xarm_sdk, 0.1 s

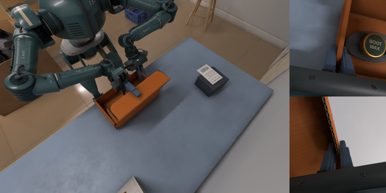R 597 -69 1002, 99 2 10, -11 1 99, 10. L 450 84 830, 57 1 -82, 2 -100 0, 9. Base. Camera 815 -220 1476, -36 31 -88, 66 75 -1
right.set_servo_cartesian([596.7, -68.6, 1001.6, 84.0, 0.4, 91.2])
right.set_gripper_position(80)
left.set_servo_cartesian([450.2, 83.7, 830.2, -180.0, -34.9, 0.9])
left.set_gripper_position(68)
base.move(0.0, 0.0, 0.0)

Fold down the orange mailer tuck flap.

right.set_servo_cartesian([592.1, -68.2, 1009.5, 95.5, 0.5, 91.4])
right.set_gripper_position(101)
left.set_servo_cartesian([449.7, 83.7, 830.2, -179.8, -35.0, 0.4])
left.set_gripper_position(0)
